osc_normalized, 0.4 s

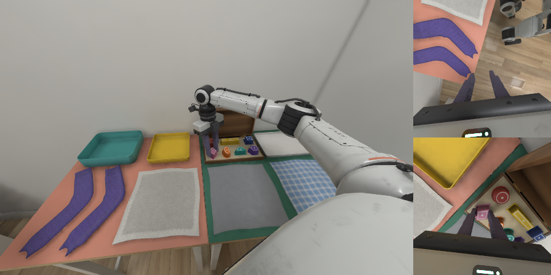R 515 -298 820, -17 -4 -98, 19 -98 1, 37. L 400 300 934, 0 0 -100, -100 0 0, 44. Base. Head -31 39. Camera 143 -44 1272, 66 -40 -64, -51 -86 0

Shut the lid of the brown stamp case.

[0.000, 0.000, 0.056, 0.000, 0.000, 0.000, 0.36, 0.000, 0.000, 0.000, 0.000, 0.000, 0.000, 0.31, 0.000, 0.000, 0.000, 0.000, 0.000]
